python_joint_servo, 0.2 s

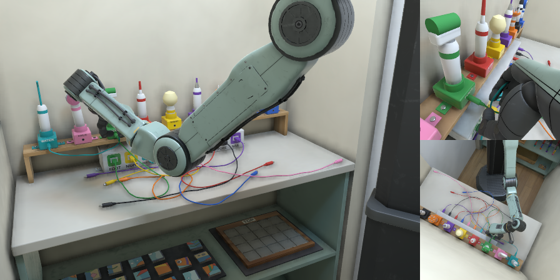R joints -1 39 78 -45 -106 107, 749 -145 132, 41 -16 -90, -41 -91 -3, 6, tips 23 38 129, 24 74 130, 8 52 90, -14 48 79. Torso joints 664. Base. Camera -130 632 533, 52 -78 -35, -84 -55 -2
arm.servo_j([-0.018, 0.689, 1.364, -0.780, -1.849, 1.868])
arm.gripper.move(0.006)
arm.move_thumb(0.023, 0.038, 0.129)
arm.move_index(0.024, 0.074, 0.130)
arm.move_middle(0.008, 0.052, 0.090)
arm.move_ring(-0.014, 0.048, 0.079)
torso.move(0.664)
base.move(0.000, 0.000, 0.000)

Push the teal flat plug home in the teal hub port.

arm.servo_j([0.007, 0.592, 1.511, -0.714, -1.766, 1.637])
arm.gripper.move(0.007)
arm.move_thumb(0.023, 0.037, 0.129)
arm.move_index(0.023, 0.074, 0.130)
arm.move_middle(0.008, 0.053, 0.090)
